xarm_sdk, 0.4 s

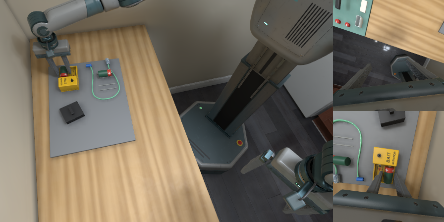R 657 -635 906, 1 2 -100, 86 -51 0, 42. L 521 258 1168, 0 0 -100, 0 -100 0, 128. Base. Camera 820 86 1739, -40 -27 -88, -71 70 11
right.set_servo_cartesian([657.1, -634.9, 905.8, -179.9, -1.0, 59.1])
right.set_gripper_position(279)
left.set_servo_cartesian([520.9, 257.9, 1167.7, 179.9, 0.2, 0.0])
left.set_gripper_position(850)
base.move(0.0, 0.0, 0.0)

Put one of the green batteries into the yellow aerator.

right.set_servo_cartesian([656.6, -634.4, 921.3, -180.2, -0.9, 59.1])
left.set_servo_cartesian([520.5, 258.0, 1167.9, 179.9, 0.2, 0.0])
